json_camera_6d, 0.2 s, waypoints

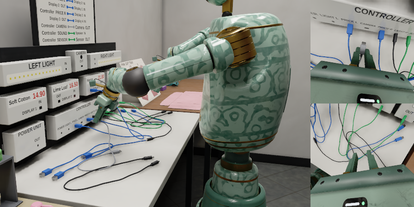R 4 -71 1553, -48 88 -2, -41 -21 89, 28. L -243 66 1277, -47 81 35, 33 -20 92, 15. Base. Camera 425, 0 -98 -22
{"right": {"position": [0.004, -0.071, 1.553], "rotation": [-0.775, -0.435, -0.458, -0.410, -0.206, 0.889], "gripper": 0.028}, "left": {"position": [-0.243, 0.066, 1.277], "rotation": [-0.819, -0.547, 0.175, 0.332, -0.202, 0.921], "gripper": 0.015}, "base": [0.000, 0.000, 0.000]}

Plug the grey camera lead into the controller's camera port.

{"right": {"position": [0.004, -0.071, 1.553], "rotation": [-0.777, -0.433, -0.456, -0.403, -0.213, 0.890], "gripper": 0.028}, "left": {"position": [-0.261, 0.077, 1.298], "rotation": [-0.821, -0.548, 0.159, 0.316, -0.205, 0.926], "gripper": 0.000}, "base": [0.000, 0.000, 0.000]}
